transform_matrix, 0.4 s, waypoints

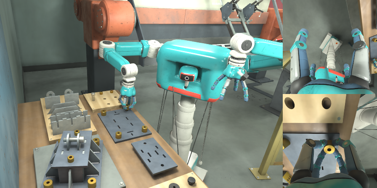R 437 -213 17, 1 -1 -100, -22 98 -1, 21, tips 0 -18 122, 16 0 123, 0 17 122, -18 0 122. L 420 287 242, 0 0 -100, 98 -22 0, 126, tips 0 73 123, 73 0 123, 0 -73 123, -73 0 123. Base. Camera 1361 377 616, -79 -43 -43, -51 86 7
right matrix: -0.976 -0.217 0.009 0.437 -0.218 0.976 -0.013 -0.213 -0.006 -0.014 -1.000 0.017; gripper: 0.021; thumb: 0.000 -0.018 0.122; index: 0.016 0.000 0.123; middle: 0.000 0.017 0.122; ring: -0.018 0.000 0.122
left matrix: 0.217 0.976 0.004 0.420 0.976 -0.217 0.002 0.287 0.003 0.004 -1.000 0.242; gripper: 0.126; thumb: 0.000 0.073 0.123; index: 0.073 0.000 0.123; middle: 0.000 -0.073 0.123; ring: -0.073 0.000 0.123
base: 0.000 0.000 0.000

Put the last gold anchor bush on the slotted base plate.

right matrix: -0.976 -0.217 -0.002 0.437 -0.217 0.976 -0.002 -0.214 0.002 -0.002 -1.000 0.007; gripper: 0.006; thumb: 0.000 0.005 0.108; index: -0.015 -0.002 0.101; middle: -0.001 -0.012 0.101; ring: 0.014 -0.002 0.099
left matrix: 0.226 0.974 0.006 0.420 0.974 -0.226 0.002 0.287 0.003 0.006 -1.000 0.242
